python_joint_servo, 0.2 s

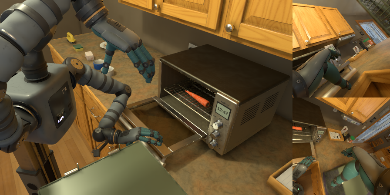R joints 152 26 -94 83 -68 100 -122, 376 -70 1386, 0 0 -100, 100 0 0, 96, tips 15 -12 123, 21 106 124, 4 106 125, -13 107 122, -28 104 102. L joints 48 32 -107 122 -55 -98 102, 423 39 989, 84 -7 -54, -55 0 -84, 96, tips 15 12 123, 21 -106 124, 4 -106 125, -13 -107 122, -28 -104 103. Torso joints 790. Camera 513 -531 1633, -15 81 -56, 98 19 0
right.servo_j([2.657, 0.460, -1.644, 1.452, -1.194, 1.737, -2.132])
right.gripper.move(0.096)
right.move_thumb(0.015, -0.012, 0.123)
right.move_index(0.021, 0.106, 0.124)
right.move_middle(0.004, 0.106, 0.125)
right.move_ring(-0.013, 0.107, 0.122)
right.move_little(-0.028, 0.104, 0.102)
left.servo_j([0.846, 0.566, -1.872, 2.135, -0.952, -1.712, 1.772])
left.gripper.move(0.096)
left.move_thumb(0.015, 0.012, 0.123)
left.move_index(0.021, -0.106, 0.124)
left.move_middle(0.004, -0.106, 0.125)
left.move_ring(-0.013, -0.107, 0.122)
left.move_little(-0.028, -0.104, 0.103)
torso.move(0.790)

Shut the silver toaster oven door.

left.servo_j([0.852, 0.567, -1.859, 2.102, -0.938, -1.682, 1.794])
left.move_index(0.021, -0.106, 0.125)
left.move_ring(-0.013, -0.106, 0.122)
left.move_little(-0.028, -0.104, 0.102)
